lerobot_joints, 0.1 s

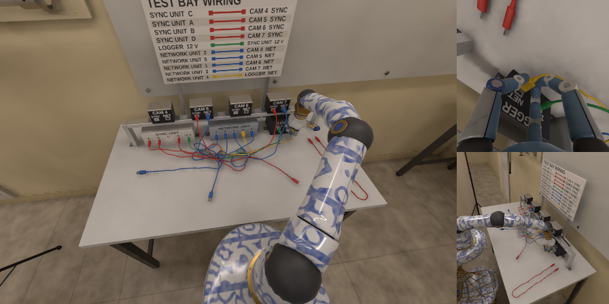R joints 45 63 41 62 -46 54 -106, 661 -286 850, 22 -11 -97, -21 97 -16, 9, tips 0 -16 147, 9 8 144, -4 9 144. Torso joints 505. Base. Head -8 50. Camera 17 140 1525, 64 -9 -77, -14 -99 0
{"j1.pos": 44.8, "j2.pos": 63.2, "j3.pos": 41.1, "j4.pos": 62.1, "j5.pos": -45.8, "j6.pos": 54.0, "j7.pos": -105.7, "grip.pos": 6, "thumb_x.pos": 0.0, "thumb_y.pos": -15.7, "thumb_z.pos": 147.0, "index_x.pos": 9.1, "index_y.pos": 7.9, "index_z.pos": 144.5, "middle_x.pos": -4.4, "middle_y.pos": 8.7, "middle_z.pos": 143.5, "t1.pos": 504.8, "forward.pos": 0.0, "left.pos": 0.0, "turn_left.pos": 0.0, "pan.pos": -8.0, "tilt.pos": 50.0}

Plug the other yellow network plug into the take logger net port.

{"j1.pos": 43.8, "j2.pos": 64.0, "j3.pos": 40.8, "j4.pos": 60.5, "j5.pos": -46.0, "j6.pos": 54.3, "j7.pos": -105.7, "grip.pos": 0, "thumb_x.pos": 0.0, "thumb_y.pos": 1.4, "thumb_z.pos": 139.0, "index_x.pos": -4.9, "index_y.pos": -3.1, "index_z.pos": 135.5, "middle_x.pos": 5.6, "middle_y.pos": -3.3, "middle_z.pos": 135.5, "t1.pos": 504.9, "forward.pos": 0.1, "left.pos": 0.0, "turn_left.pos": 0.0, "pan.pos": -8.0, "tilt.pos": 50.0}
